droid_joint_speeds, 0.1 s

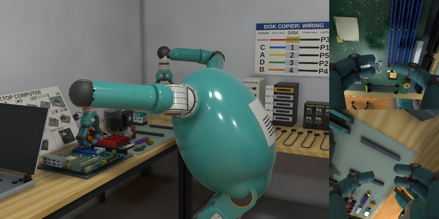R joints 111 110 -65 123 -67 96 17, 379 -364 179, 0 -1 -100, -90 -43 0, 30, tips 0 -24 130, 12 23 131, -12 23 131. L joints 109 78 -77 118 -84 85 -31, 460 225 57, 1 3 -100, -9 -100 -3, 28, tips 0 23 130, 12 -22 131, -12 -21 130. Torso joints 376. Base. Camera -416 1470 500, 39 -90 -19, -92 -40 -1

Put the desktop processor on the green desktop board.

[0.00, 0.00, 0.00, 0.00, 0.00, 0.00, -0.01, 0.76, 0.000, 0.000, 0.000, 0.000, 0.000, 0.000, 0.000, 0.000, 0.000, 0.13, -0.44, 0.04, 0.54, -0.07, 0.11, 1.00, 0.78, 0.000, 0.000, 0.000, 0.000, 0.000, 0.000, 0.000, 0.000, 0.000, 0.000, 0.000, 0.000, 0.00]
